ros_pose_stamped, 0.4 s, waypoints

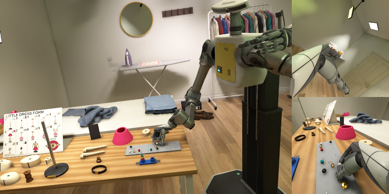R 566 -57 756, 44 37 -82, 64 -77 0, 1, tips 18 38 122, 19 63 124, 7 47 75, -11 44 67. L 329 530 1380, 97 -19 -11, -20 -98 -9, 104, tips 9 10 133, 25 -112 135, 6 -113 135, -11 -113 131. Base. Camera 800 1211 1481, -15 -94 -30, -97 20 -13
right_pose: {position: {x: 0.5660, y: -0.0569, z: 0.7556}, orientation: {x: -0.896, y: -0.326, z: -0.283, w: 0.102}}
right_gripper: {position: 0.0009}
right_thumb: {thumb_x: 0.0176, thumb_y: 0.0379, thumb_z: 0.1220}
right_index: {index_x: 0.0187, index_y: 0.0629, index_z: 0.1237}
right_middle: {middle_x: 0.0071, middle_y: 0.0471, middle_z: 0.0750}
right_ring: {ring_x: -0.0107, ring_y: 0.0443, ring_z: 0.0672}
left_pose: {position: {x: 0.3290, y: 0.5298, z: 1.3797}, orientation: {x: 0.738, y: -0.106, z: 0.665, w: 0.034}}
left_gripper: {position: 0.1037}
left_thumb: {thumb_x: 0.0088, thumb_y: 0.0099, thumb_z: 0.1331}
left_index: {index_x: 0.0249, index_y: -0.1125, index_z: 0.1348}
left_middle: {middle_x: 0.0065, middle_y: -0.1126, middle_z: 0.1353}
left_ring: {ring_x: -0.0114, ring_y: -0.1133, ring_z: 0.1313}
base: {forward: 0.0000, left: 0.0000, turn_left: 0.000}

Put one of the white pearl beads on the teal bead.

right_pose: {position: {x: 0.5807, y: -0.0368, z: 0.7947}, orientation: {x: -0.896, y: -0.326, z: -0.283, w: 0.102}}
right_gripper: {position: 0.0000}
right_thumb: {thumb_x: 0.0176, thumb_y: 0.0398, thumb_z: 0.1213}
right_index: {index_x: 0.0188, index_y: 0.0603, index_z: 0.1226}
right_middle: {middle_x: 0.0070, middle_y: 0.0469, middle_z: 0.0754}
right_ring: {ring_x: -0.0106, ring_y: 0.0439, ring_z: 0.0674}
left_pose: {position: {x: 0.3289, y: 0.5296, z: 1.3797}, orientation: {x: 0.738, y: -0.106, z: 0.665, w: 0.034}}
base: {forward: 0.0000, left: 0.0001, turn_left: 0.000}
